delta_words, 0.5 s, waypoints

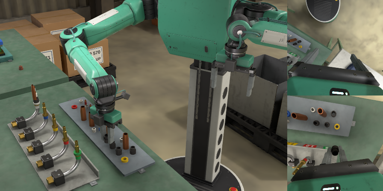R -137 754 1087, 0 100 0, 78 0 -63, 24. L 287 553 1085, 0 100 0, 85 0 -52, 110. Base. Camera 884, 0 47 88, 100 1 0

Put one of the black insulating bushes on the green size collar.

R left 104 up 41 near 35 tipaway 0 close 24 L right 0 tipaway 0 B500500500
